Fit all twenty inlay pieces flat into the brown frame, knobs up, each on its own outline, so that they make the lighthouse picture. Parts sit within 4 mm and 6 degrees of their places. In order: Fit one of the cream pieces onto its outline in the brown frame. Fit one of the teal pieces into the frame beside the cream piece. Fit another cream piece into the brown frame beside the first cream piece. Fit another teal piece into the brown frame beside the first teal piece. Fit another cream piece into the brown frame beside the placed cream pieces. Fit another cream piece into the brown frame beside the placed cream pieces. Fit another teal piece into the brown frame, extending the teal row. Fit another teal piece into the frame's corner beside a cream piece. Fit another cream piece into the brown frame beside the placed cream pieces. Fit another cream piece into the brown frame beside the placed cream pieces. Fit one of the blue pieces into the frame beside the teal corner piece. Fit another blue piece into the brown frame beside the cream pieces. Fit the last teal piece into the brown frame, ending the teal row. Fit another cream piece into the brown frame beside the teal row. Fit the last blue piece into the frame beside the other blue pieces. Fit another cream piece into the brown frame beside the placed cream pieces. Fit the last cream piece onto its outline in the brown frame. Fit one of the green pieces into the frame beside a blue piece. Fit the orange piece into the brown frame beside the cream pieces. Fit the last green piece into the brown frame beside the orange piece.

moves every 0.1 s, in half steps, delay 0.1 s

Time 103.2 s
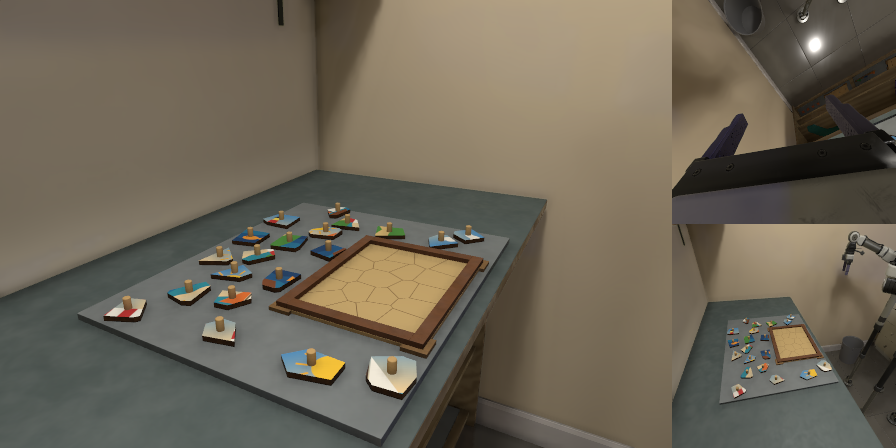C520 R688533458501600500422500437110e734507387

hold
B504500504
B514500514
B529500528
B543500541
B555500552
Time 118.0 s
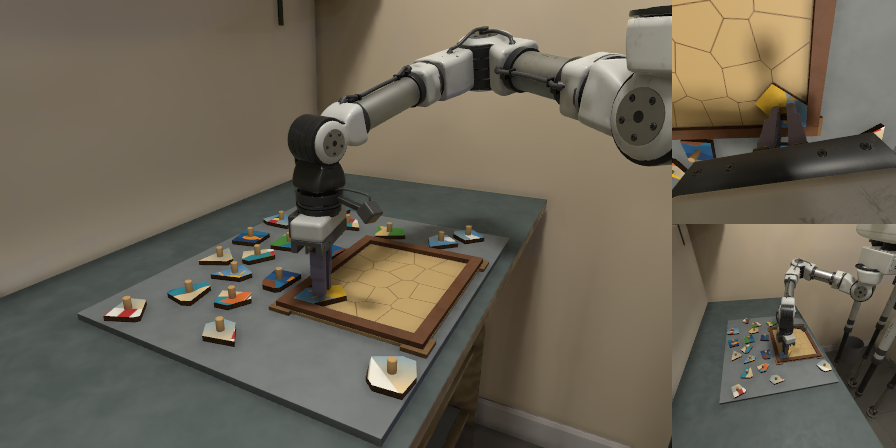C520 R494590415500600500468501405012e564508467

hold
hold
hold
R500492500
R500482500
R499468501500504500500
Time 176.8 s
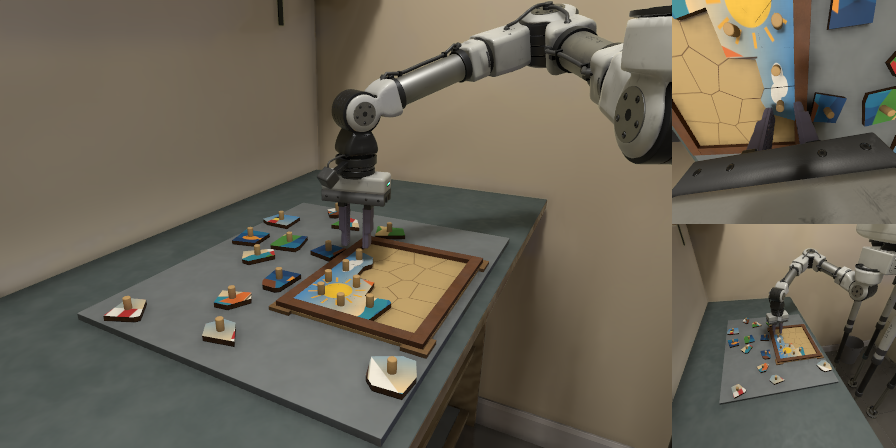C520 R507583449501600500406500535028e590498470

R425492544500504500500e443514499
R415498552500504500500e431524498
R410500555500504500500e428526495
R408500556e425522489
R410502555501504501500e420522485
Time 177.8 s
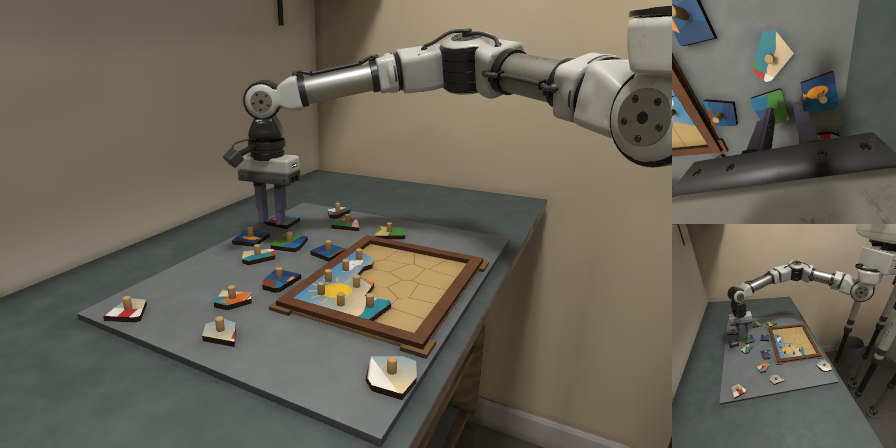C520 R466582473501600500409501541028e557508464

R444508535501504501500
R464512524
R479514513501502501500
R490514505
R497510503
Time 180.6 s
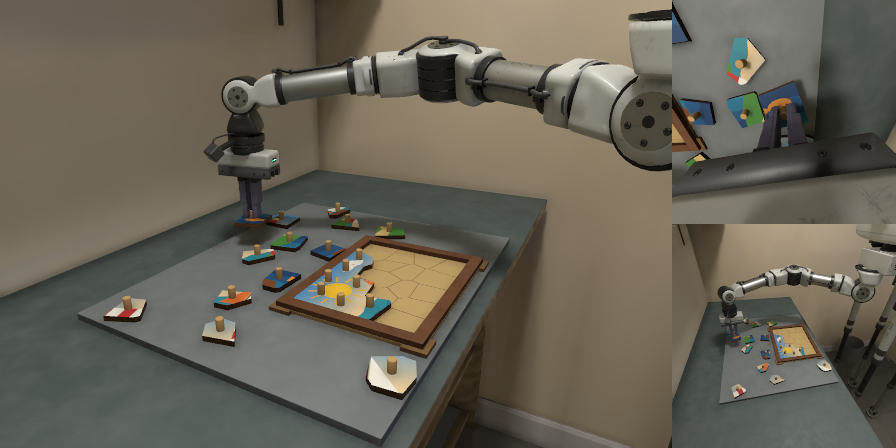C520 R459580475500600501406500533010e546511459

R573500409500460500500e576464533
R575500406499462499500
R577502405499462499500
R577502405499462499500e554480516
R575500403499462499500e550478511
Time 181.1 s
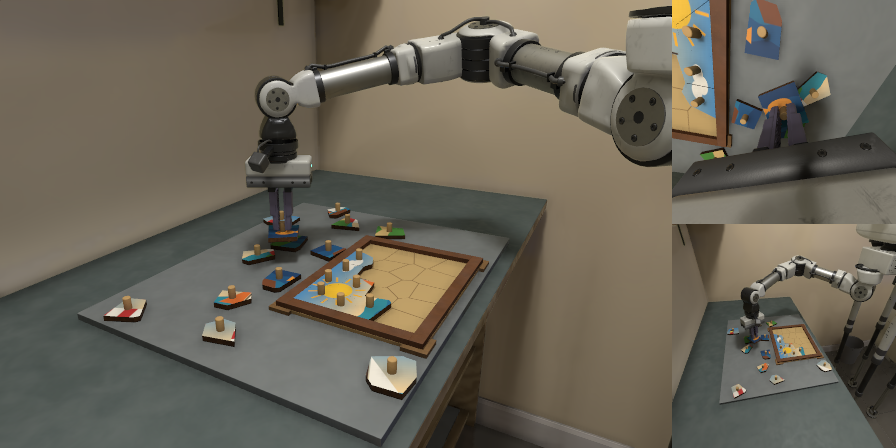C520 R477580453500600501400500500010e564504466

R575500403499462499500e540482507
R575500403499460499500e536486506
R575502403499460499500e531488505
R575500403499462499500e527486504
R575500403499462499500e518490501
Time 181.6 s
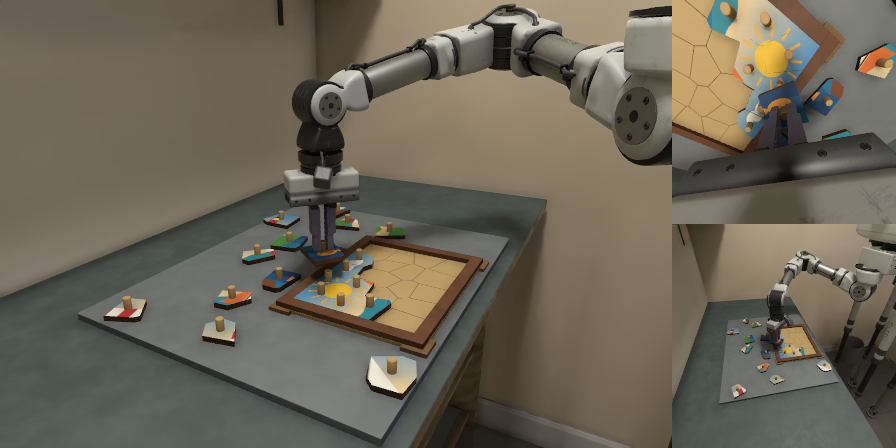C520 R496580429500600501405500467010e574499468

R575500403499462499500e511490500
R574502405499460499500e503494500
R571500410500460500500e497490497
R564502418500462500500
R552506434499464499500
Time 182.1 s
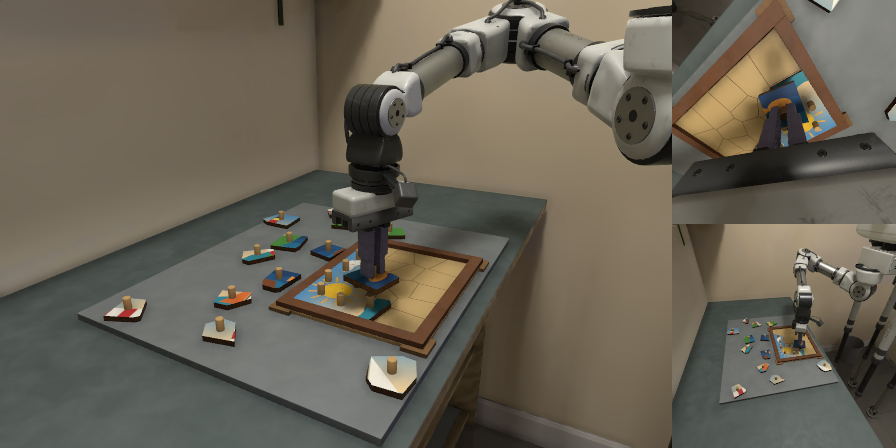C520 R517580405500600501424501435010e576496468

R538512451499466499500
R523518470499476499500
R512520484500486500500
R503522494
R500520500
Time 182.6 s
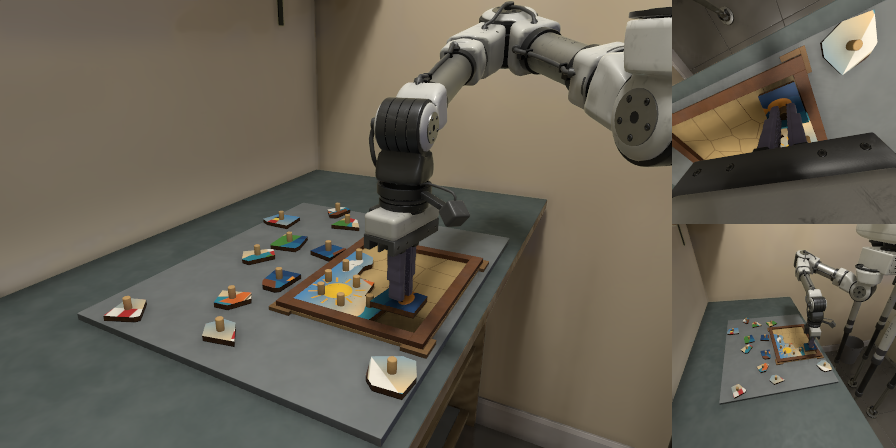C520 R522583397500600501437501423010e573498468

R500518500
R500512500
hold
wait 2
R500504500
R500508500
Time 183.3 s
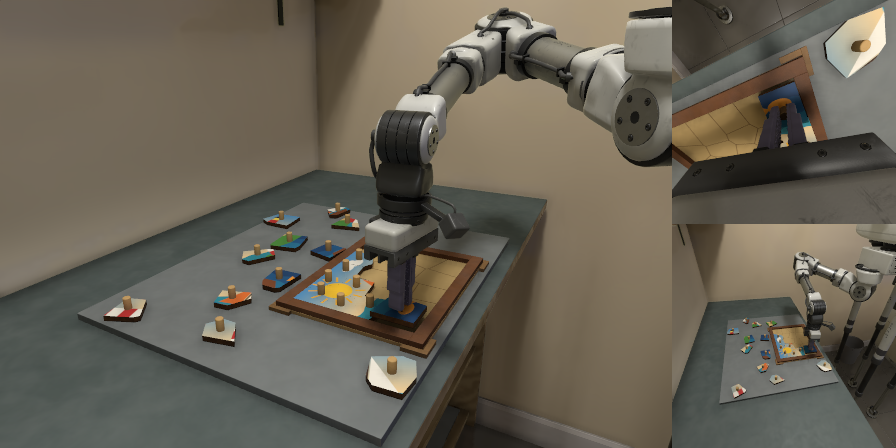C520 R522586397500600501437501423010e572501468

R500512500
R500512500e496498499
R501512499e496500499
R500510497
R499508499
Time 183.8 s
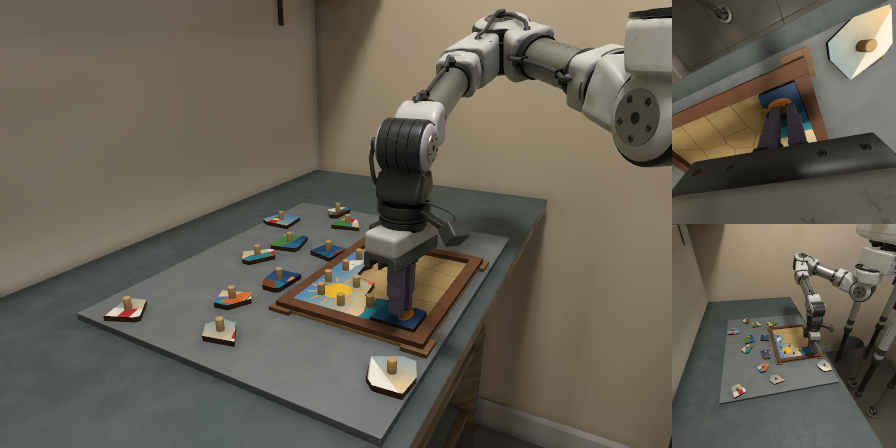C520 R522589397500600501437501423010e571502468

hold
R500502500
hold
hold
R500502500500500500518
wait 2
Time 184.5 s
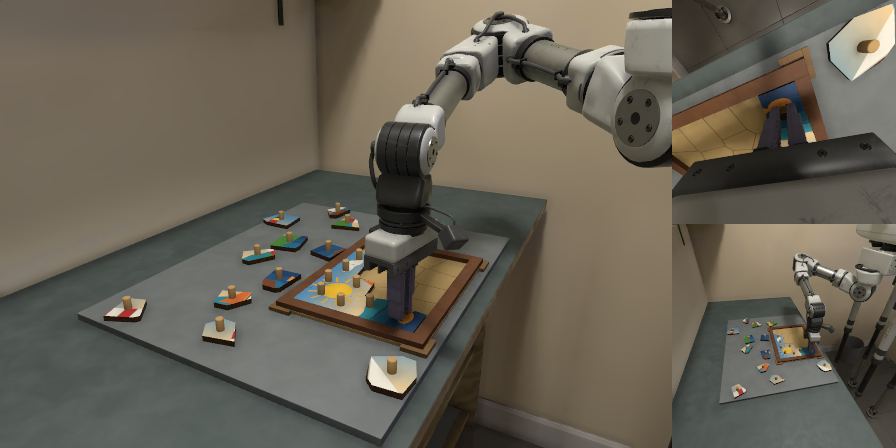C520 R522590397500600500437500423010e570502468

hold
hold
hold
R500496500
R500488500
R500478500
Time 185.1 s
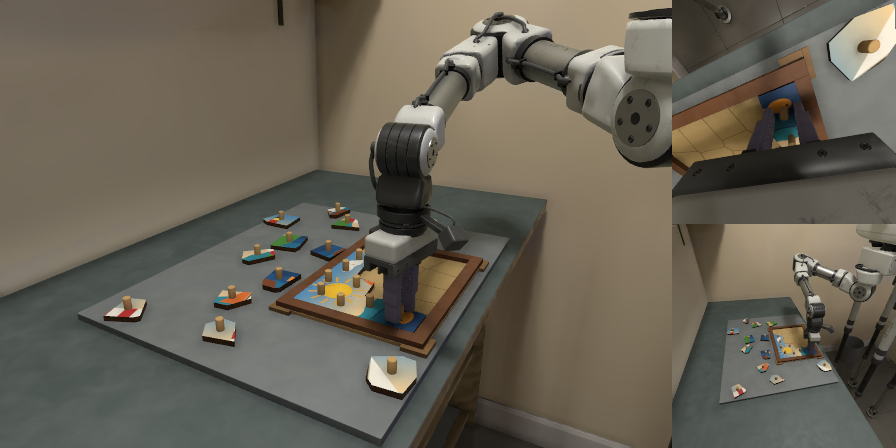C520 R522590397500600500437500423028e570502468

R496470502
R482468505
R461472512500502500500
R435482519500504500500e474494492
R414492526500504500500e461498488
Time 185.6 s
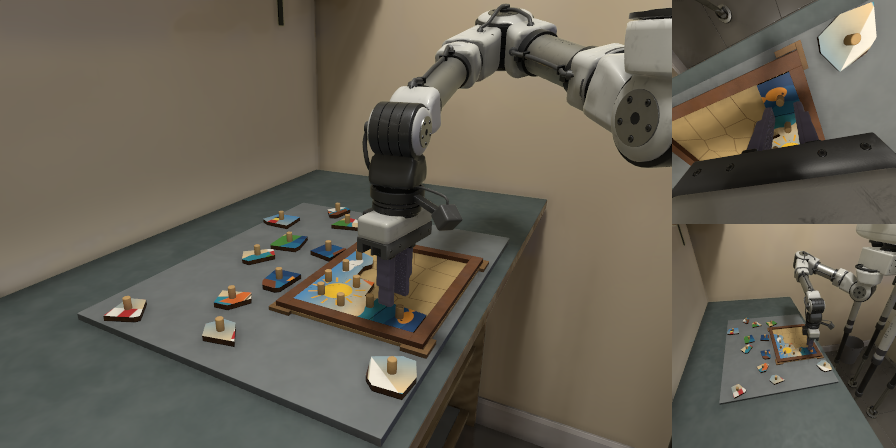C520 R519583398500600501436500423028e571499468

R400498530500504500500
R396500531500504500500
R395500533500504500500
R396500534501504501500e449512482
R395500533501504501500e444514477
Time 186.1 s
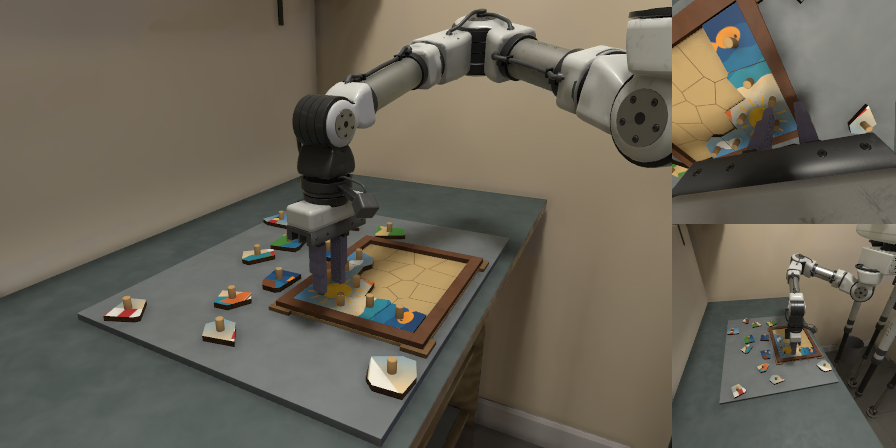C520 R495582405501600500434501425028e560502464

R395500533501504501500e444512475
R399500531e446516473
R406502529500504503500e445516470
R419504525500504503500e455516474
R434508520501504501500
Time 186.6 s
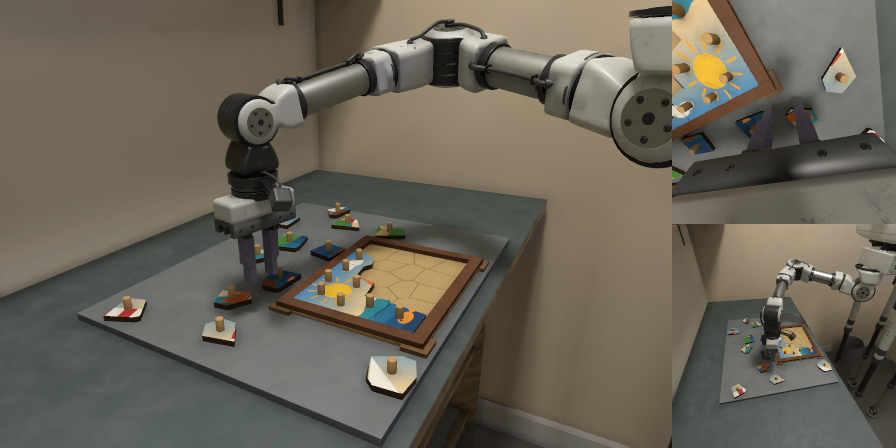C520 R469583413501600501431501427028e546505458

R457510514
R476514508501502501500
R490512505
R496510502
hold
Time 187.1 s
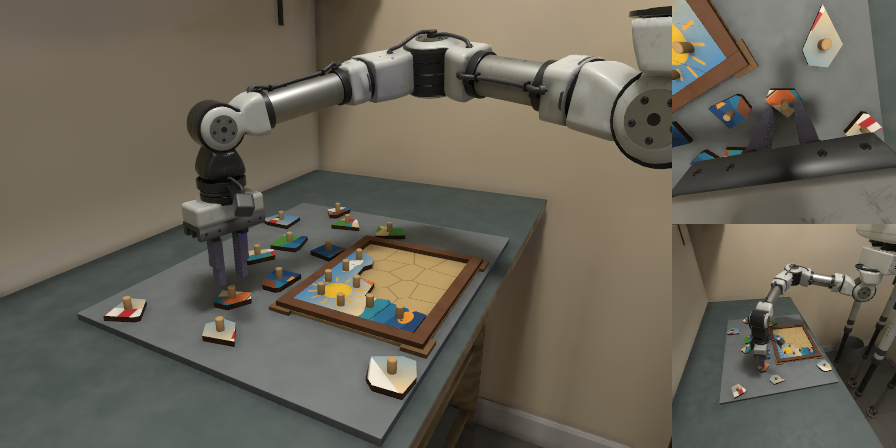C520 R459585416500600501430501429028e539509454

hold
hold
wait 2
R500510500
R500522500
R501530499
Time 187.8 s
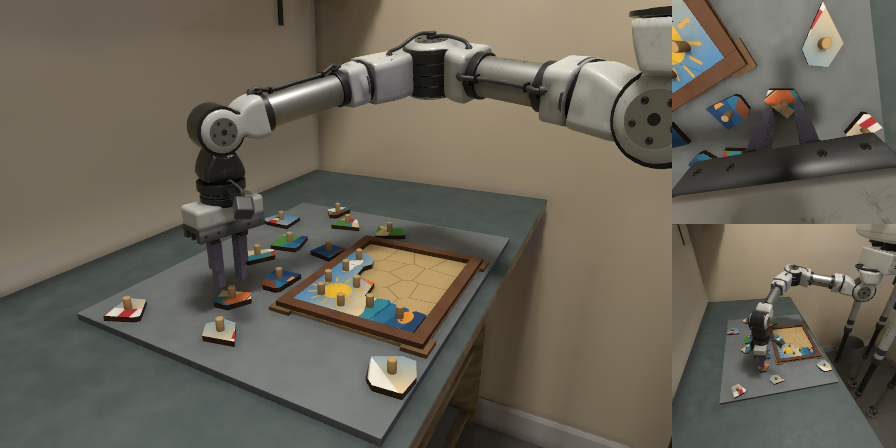C520 R459586416500600501430501429028e539510454

R501528499499500499472
R500518500
R499510501
hold
hold
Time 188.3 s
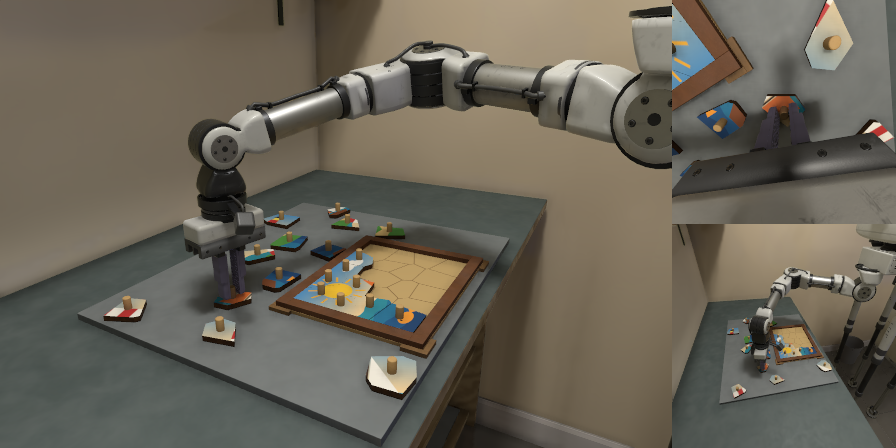C520 R459592416500600501430501429010e539513454

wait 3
R500490500e503484500
R500476500e503480500
R501456499e509474503
R504448498500496500500e509474503
R511452500500486500500
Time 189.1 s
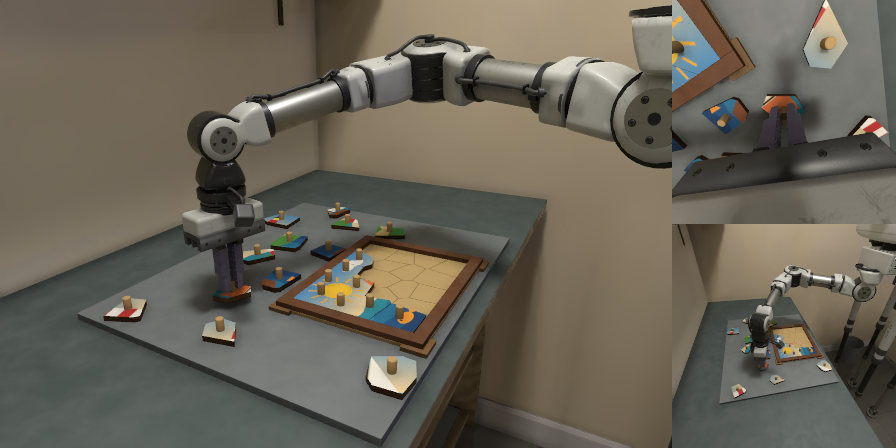C520 R459587416500600501430501429010e539510454

R524464501500474500500
R542480502500466500500
R555492500500462500500
R562498501500462500500e546490527
R565500501500462500500e547490526
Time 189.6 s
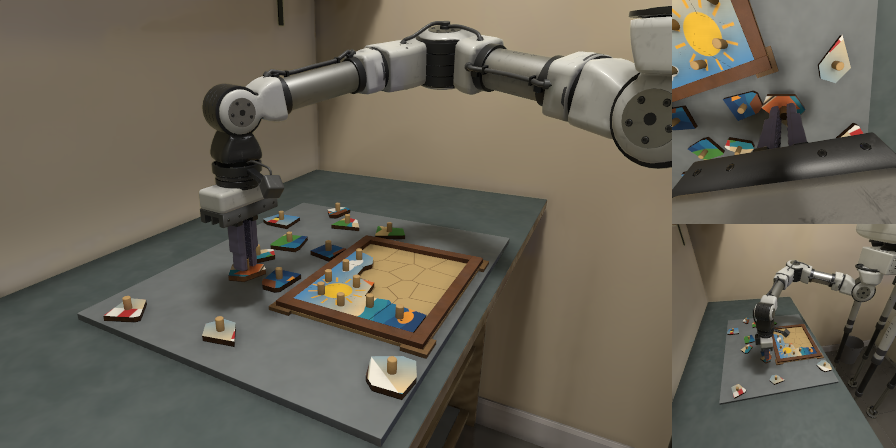C520 R467580416500600501447501415010e546506458

R567500502499462499500e549490524
R568502501500460497500
R566500500500460497500
R566500500500460500500
R567500502500462500500
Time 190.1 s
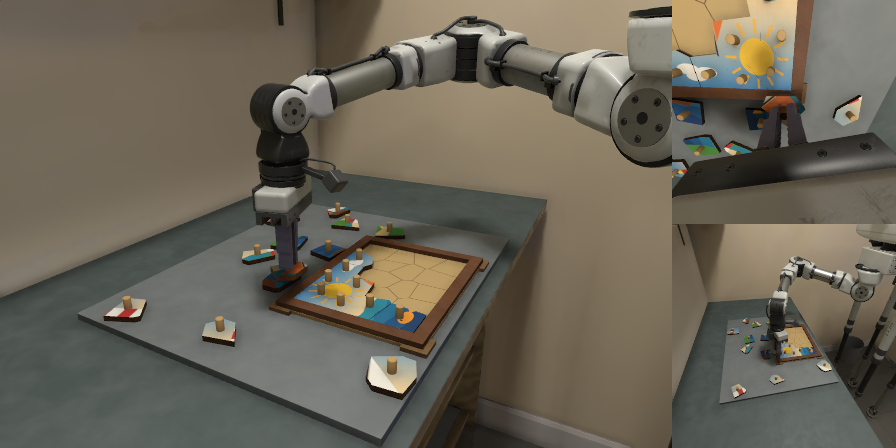C520 R483580416500600501478501402010e558504464

R567502502500462500500e554494518
R566502500499462499500e554490516
R566500500499460499500
R566500500501460499500
R565500501501460499500
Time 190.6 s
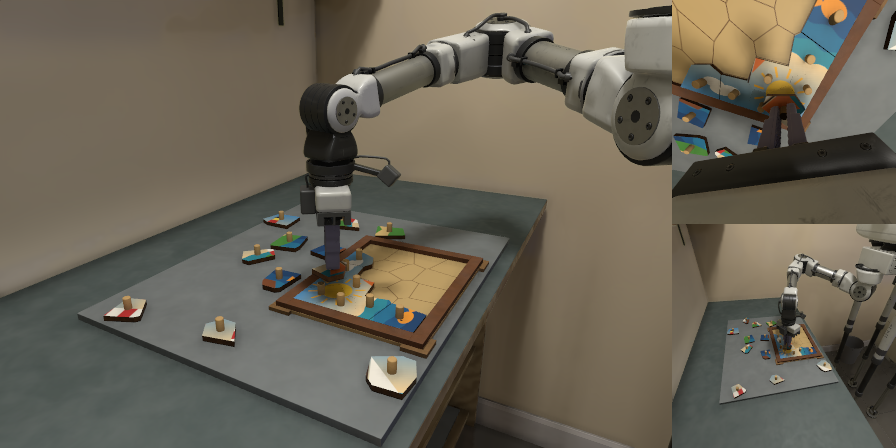C520 R500580416500600500512500401010e572503469

R562500501500462500500
R557502501499462499500
R547506500500464500500e538500503
R534512499500466500500e530500503
R521516501500476500500
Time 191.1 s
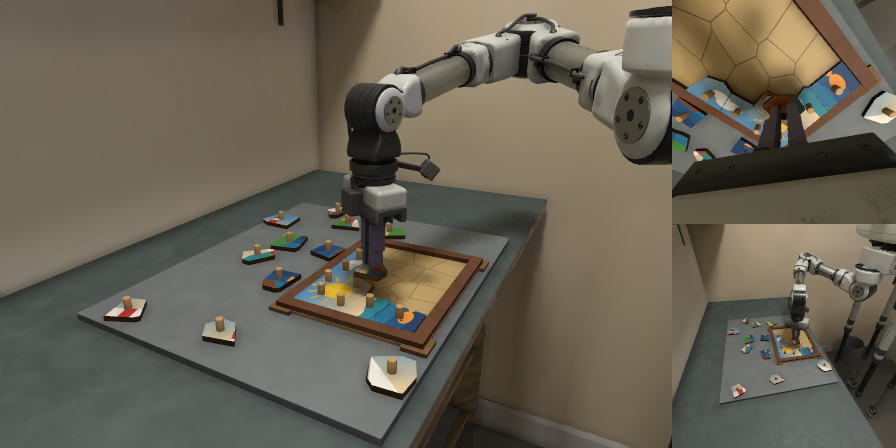C520 R515580417500600500544500410010e585503471

R510520501499486499500
R504522501501494499500
R500522500
R501516499500500500500
R500512500
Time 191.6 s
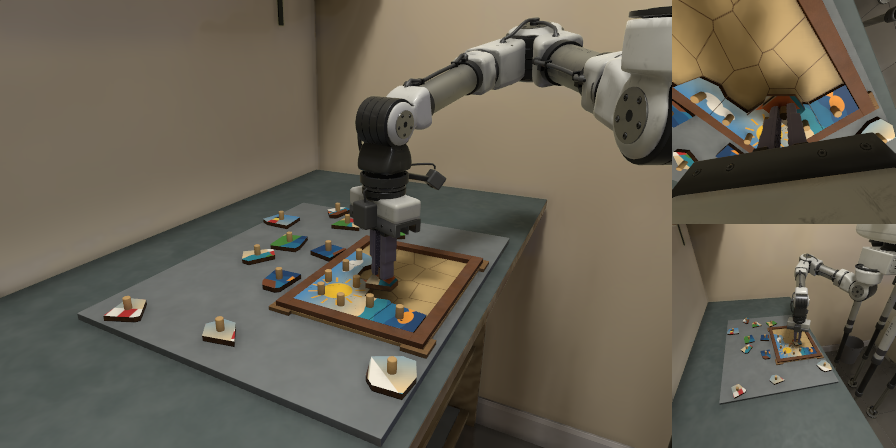C520 R518585417500600501555500417010e586505471

hold
hold
hold
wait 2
R500504500
R500508500
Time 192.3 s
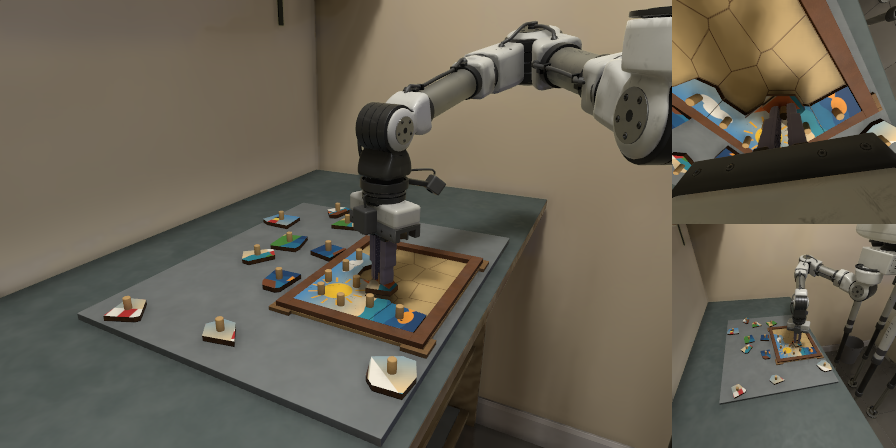C520 R518587417500600500555500416010e586506472

R500512500
R500512500
R499512499
R499510499
R499508499
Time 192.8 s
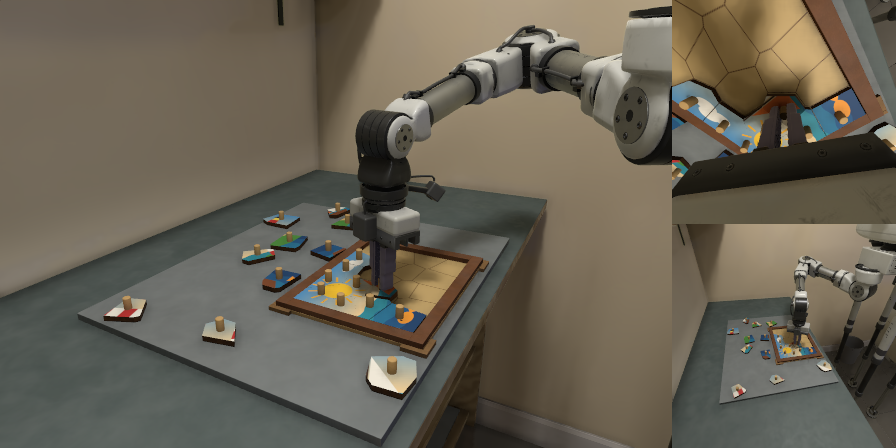C520 R517589417500600500555500416010e586507472

hold
R497502500
hold
R500502500
hold
hold
R500502500500500500518
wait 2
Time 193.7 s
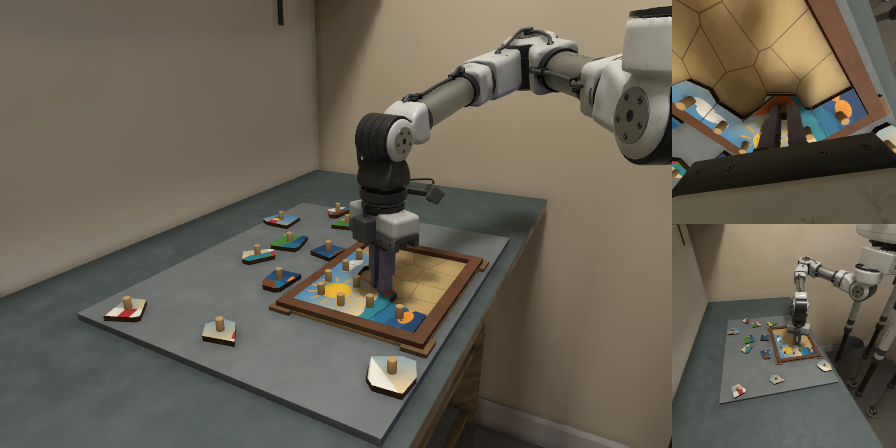C520 R517590416500600500555500416010e585508472

hold
hold
hold
R500494500
R500488500
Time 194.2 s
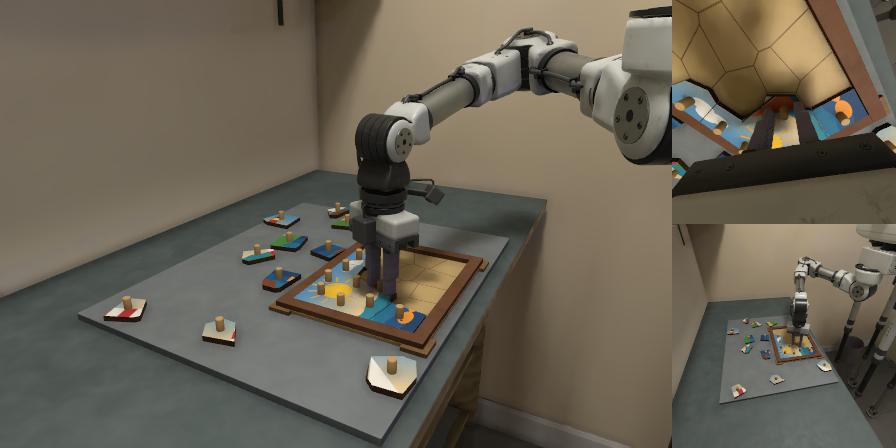C520 R517590416500600500555500416028e585508472

R501478499
R500470494e498478496
R499466480
R497472456500502500500
R498482426500506500500
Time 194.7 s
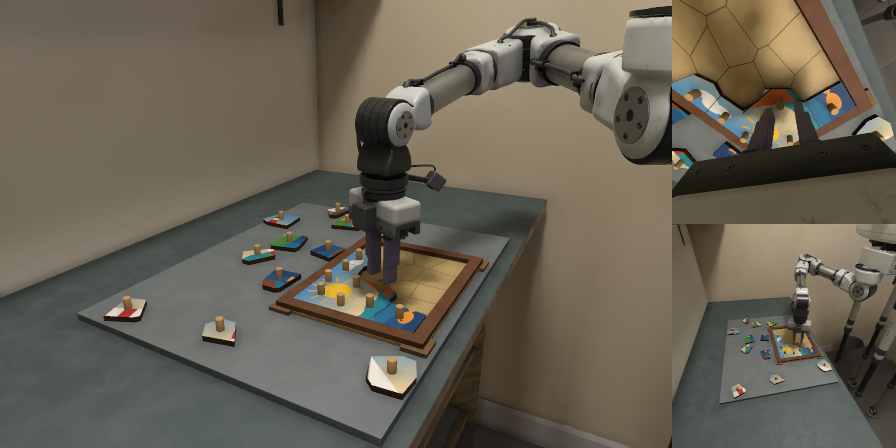C520 R517584414500600500555500416028e585504471

R497492404500506500500
R497498387500506500500e396496476
R497500381500506500500
R497500384
R499502391499504499500
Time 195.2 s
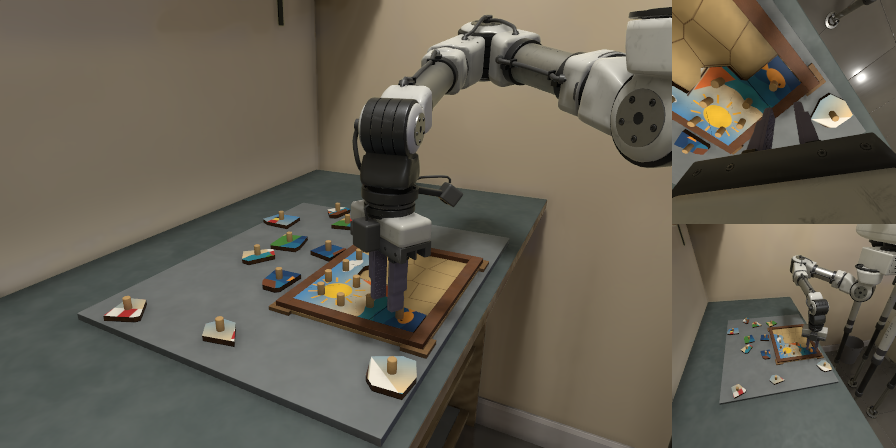C520 R517582389500600501550501414028e564503466

R498504407499506499500
R498508426500506500500e425506460
R499510452499504501500e451506467
R498514473499502501500e474504484
R500514489
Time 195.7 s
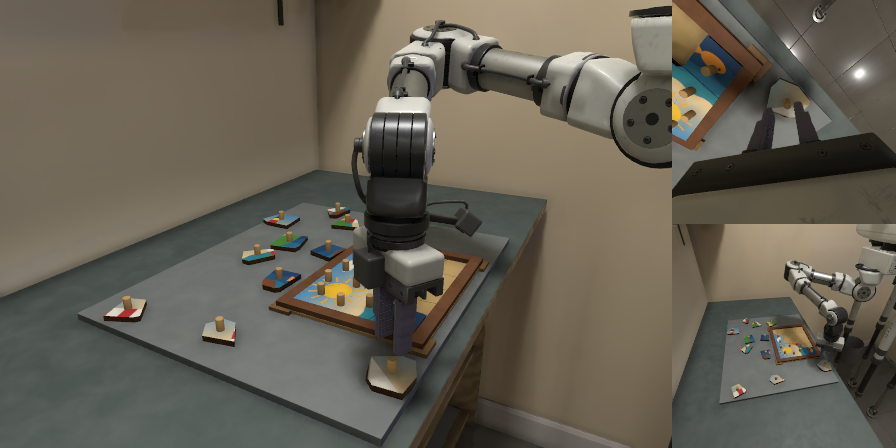C520 R517584370500600501547501412028e542506455

R500510497
R500504500
R500502500
hold
hold
R500510500
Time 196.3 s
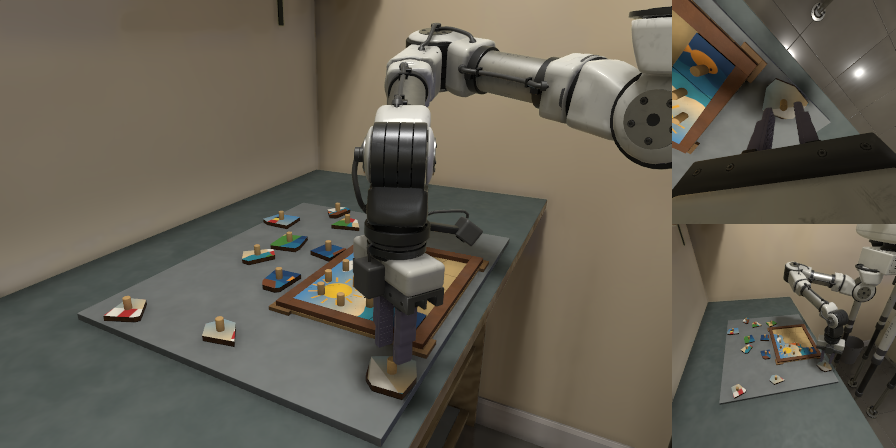C520 R517586369500600500547500412028e540507454

R500522503
R500528503
R500526500500502500472
R500518500
R500510500500500500500
